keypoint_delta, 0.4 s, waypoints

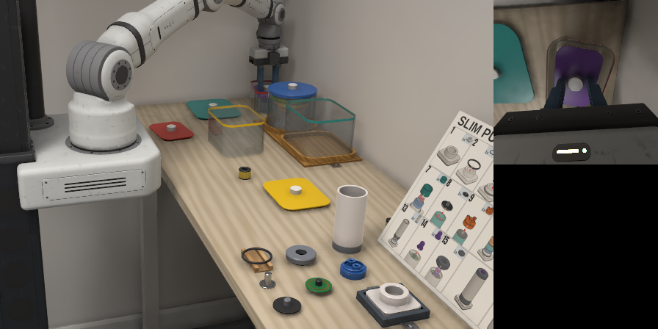R 85 602 2080, 0 100 0, 93 0 38, 35. Base. Camera 671, 1 38 92, 100 -4 0

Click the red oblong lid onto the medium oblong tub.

R495475495 B500500500
